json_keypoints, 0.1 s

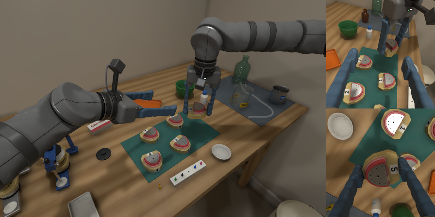R 547 2 127, 0 0 -100, 45 90 0, 67. L 527 153 209, 34 -85 -39, -93 -37 0, 88. Camera 141 283 508, 74 -27 -62, -34 -94 0
{"right": {"points": [547.1, 2.0, 247.0, 527.9, -37.2, 127.1, 566.5, 40.3, 126.9]}, "left": {"points": [486.2, 255.2, 256.4, 477.3, 132.6, 209.4, 577.5, 173.0, 209.3]}}

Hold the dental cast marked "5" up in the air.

{"right": {"points": [548.3, 21.6, 264.0, 547.2, -17.0, 144.1, 549.8, 59.7, 143.9]}, "left": {"points": [487.1, 218.2, 239.3, 478.3, 95.5, 192.4, 578.5, 136.0, 192.2]}}
